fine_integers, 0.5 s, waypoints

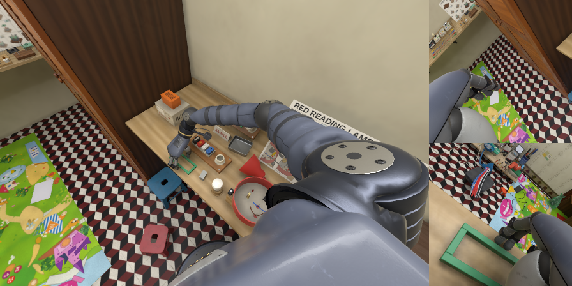R 519 -161 15, 0 0 -100, -23 97 0, 58, tips 15 10 124, 24 83 125, 6 83 125, -10 40 66, -22 39 59. L 473 186 515, 0 0 -100, -100 0 0, 96, tips 15 12 123, 21 -106 124, 4 -106 125, -13 -107 122, -28 -104 102. Base. Head -36 54. Camera 110 -43 696, 48 -35 -81, -59 -81 0
51863,-16127,1475,-3658,31189,24,5776,1495,1006,12428,2394,8284,12533,625,8280,12483,-983,4010,6599,-2168,3906,5907,47268,18575,51458,22216,-22196,-13,9600,1509,1201,12308,2107,-10567,12423,400,-10621,12530,-1252,-10690,12154,-2812,-10438,10221,0,0,0,-6327,9359

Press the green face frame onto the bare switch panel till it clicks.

51857,-16064,1320,-3532,31245,-81,3831,1549,2052,12387,2400,7620,12535,625,7677,12454,-987,4010,6576,-2129,3957,5870,47259,18471,51527,22216,-22204,-12,9600,1509,1201,12308,2107,-10567,12423,400,-10621,12530,-1252,-10690,12154,-2812,-10438,10221,-3,0,-3,-6324,9358
